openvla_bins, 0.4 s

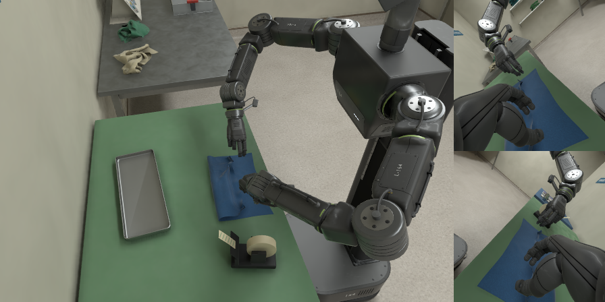R 50 -5 1218, 5 75 66, 9 65 -75, 33, tips 12 16 105, 19 62 106, 5 62 105, -8 33 56, -18 33 50. L 86 136 1070, 2 66 75, 28 72 -64, 33, tips 13 -16 105, 20 -62 106, 5 -62 105, -8 -34 56, -18 -33 50. Base. Camera 912, -2 -71 -70

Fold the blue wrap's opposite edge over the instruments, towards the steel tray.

148 130 138 131 151 105 105 128 128 128 128 128 128 128 128 128 128 128 128 128 128 128 151 134 136 136 150 107 106 128 128 128 128 128 128 128 128 128 128 128 128 128 128 128 128 128 128
